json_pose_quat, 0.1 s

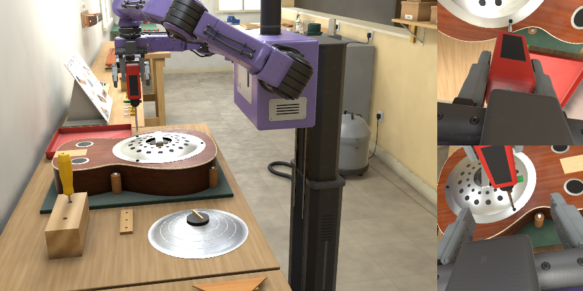R 465 -201 249, 0 87 -50, 100 0 0, 94. L 458 -113 279, 1 0 -100, 100 0 1, 46. Base. Camera 439 1378 552, -15 -93 -32, -99 17 -2
{"right": {"position": [0.465, -0.201, 0.249], "rotation": [0.353, -0.613, -0.611, -0.354], "gripper": 0.094}, "left": {"position": [0.458, -0.113, 0.279], "rotation": [0.003, 0.708, 0.706, 0.003], "gripper": 0.046}, "base": [0.000, 0.000, 0.000]}

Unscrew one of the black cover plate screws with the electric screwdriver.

{"left": {"position": [0.459, -0.110, 0.271], "gripper": 0.036}, "base": [0.000, 0.000, -0.001]}
